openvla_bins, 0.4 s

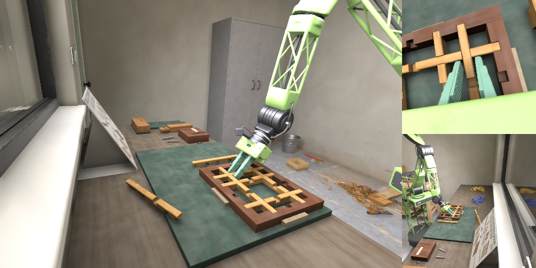R 105 140 697, -61 79 -6, -44 -28 85, 25. Base. Camera 365, 5 -96 -29

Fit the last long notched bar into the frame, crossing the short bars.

119 110 119 131 135 125 68 128 128 128
